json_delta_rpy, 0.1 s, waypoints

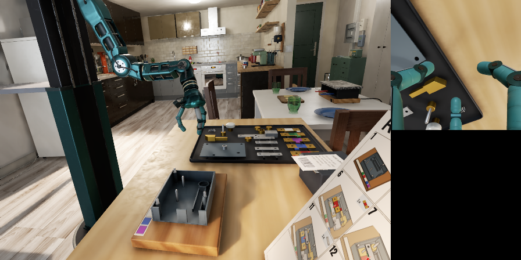R 507 34 864, 0 0 -100, -73 68 0, 75, tips 0 -46 152, 40 23 152, -40 23 152. Base. Camera 908 -734 1154, -44 84 -33, 90 44 -7

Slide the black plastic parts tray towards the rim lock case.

{"arm": {"position": {"x": 0.6, "y": 1.8, "z": -27.3}, "rotation": {"roll": -0.1, "pitch": 0.1, "yaw": -0.7}, "thumb": {"thumb_x": 0.0, "thumb_y": -0.1, "thumb_z": 0.0}, "index": {"index_x": 0.1, "index_y": 0.6, "index_z": 0.0}, "middle": {"middle_x": -0.1, "middle_y": 0.6, "middle_z": 0.0}}}
